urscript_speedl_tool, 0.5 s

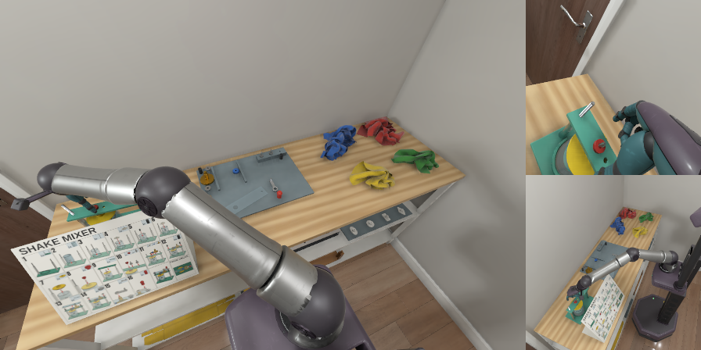R -601 616 416, 0 100 1, -72 -1 69, 57, tips 15 -1 125, 18 97 126, 5 44 94, -10 40 66, -22 39 59. Base. Camera 833, 0 75 66, 100 0 0

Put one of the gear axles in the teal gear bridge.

speedl(in_tool([-0.001, 0.001, -0.003, 0.00, 0.00, 0.00]), a=5)
rq_move(87)
set_thumb([0.002, 0.016, 0.002])
set_index([-0.002, -0.009, 0.002])
set_middle([0.001, 0.003, -0.014])
set_ring([0.000, 0.000, 0.000])
set_little([0.000, 0.000, 0.000])
set_base([0.000, 0.000, 0.000])
